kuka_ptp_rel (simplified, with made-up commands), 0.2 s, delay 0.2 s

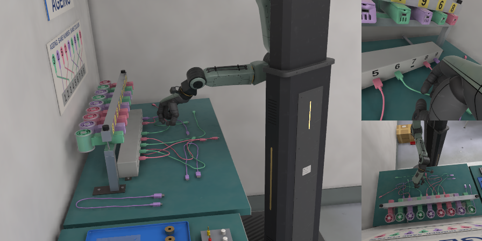R joints -67 -16 108 -28 -64 76, 299 343 55, -3 30 -96, 100 7 -1, 4, tips 22 40 129, 24 73 131, 8 52 89, -13 48 80. Torso joints 779. Base. Camera -1086 1090 713, 80 -47 -38, -53 -84 -7

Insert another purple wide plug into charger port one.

PTP_REL {A1 -6.88, A2 -1.47, A3 0.91, A4 -0.01, A5 1.29, A6 -0.68}
GRIP(3.7)
